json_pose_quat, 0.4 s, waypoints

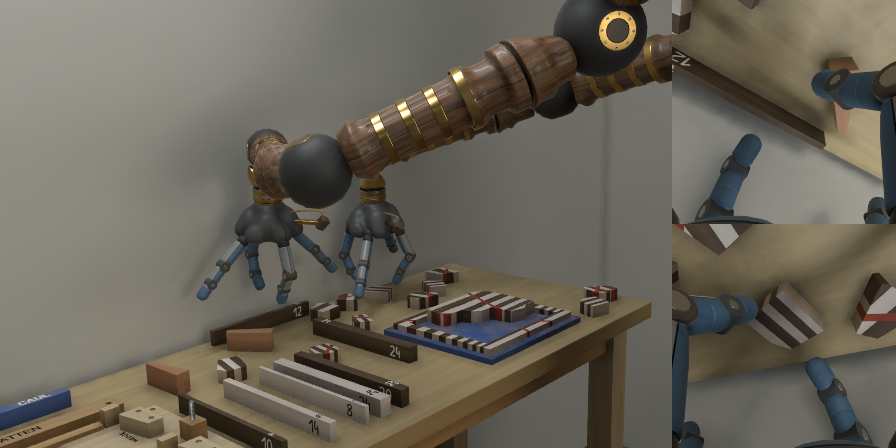R 788 82 56, 5 -8 -100, 83 56 0, 67, tips 0 -44 179, 146 0 158, 0 43 179, -146 0 157. L 735 407 107, 9 -2 -100, -99 9 -9, 70, tips 0 45 179, 146 0 158, 0 -45 179, -146 0 158. Base. Camera -682 1307 590, 78 -59 -21, -61 -79 -4
{"right": {"position": [0.788, 0.082, 0.056], "rotation": [0.043, 0.469, 0.882, -0.024], "gripper": 0.067, "thumb": [0.000, -0.044, 0.179], "index": [0.146, 0.000, 0.158], "middle": [0.000, 0.043, 0.179], "ring": [-0.146, 0.000, 0.157]}, "left": {"position": [0.735, 0.407, 0.107], "rotation": [0.026, -0.675, 0.737, -0.035], "gripper": 0.070, "thumb": [0.000, 0.045, 0.179], "index": [0.146, 0.000, 0.158], "middle": [0.000, -0.045, 0.179], "ring": [-0.146, 0.000, 0.158]}, "base": [0.000, 0.000, 0.000]}

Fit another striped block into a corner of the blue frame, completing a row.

{"right": {"position": [0.787, 0.082, 0.033], "gripper": 0.058, "thumb": [0.000, -0.039, 0.179], "index": [0.145, 0.000, 0.159], "middle": [0.000, 0.038, 0.179], "ring": [-0.146, 0.000, 0.158]}, "left": {"rotation": [0.028, -0.675, 0.737, -0.034], "index": [0.145, 0.000, 0.158], "ring": [-0.145, 0.000, 0.158]}}
